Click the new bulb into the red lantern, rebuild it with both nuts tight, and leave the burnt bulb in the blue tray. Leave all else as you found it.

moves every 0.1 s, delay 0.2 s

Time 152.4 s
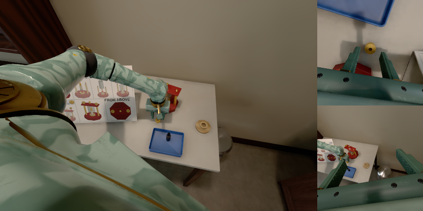C554 R591511273488551585597488520110e627534183 L498663349500600498401500513044e442566340 E537553

L499508500
hold
hold
L500499500500500500460
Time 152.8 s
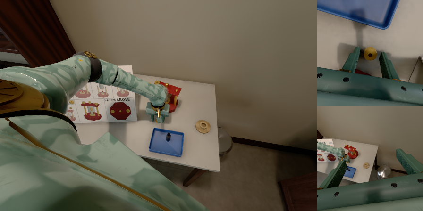C554 R591511273488551585597488520110e627534183 L498670349500600498401500513044e444569338 E537553

L500500500500500500460
L500500500500500500471
L500500499
hold
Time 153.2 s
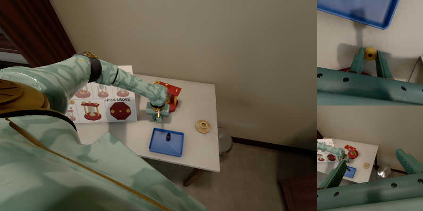C554 R591511273488551585597488520110e627534183 L498670349500600498401500513026e444569338 E537553

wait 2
L501489501
L502478502500498500500
L505470506500494500500
L509464509500491500500
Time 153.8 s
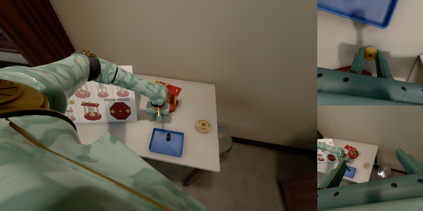C554 R591511273488551585597488520110e627534183 L499666350500600498401500513026e443568339 E537553

L512459512500489501500
L514457513500487501500e505477508
L516456515500484500500e508475508
L517457517500481500500e509479506
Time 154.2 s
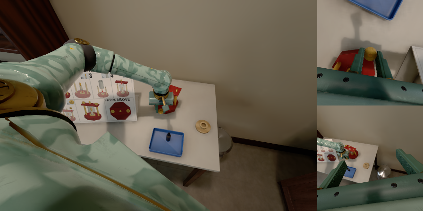C554 R591511273488551586597488520110e627534183 L503650354500600499400500498026e441561341 E537553

L520459520500475500500e515480506
L522463522500470500500e519483505
L525468525500463501500e525486503
L526475526500460501500e531488502
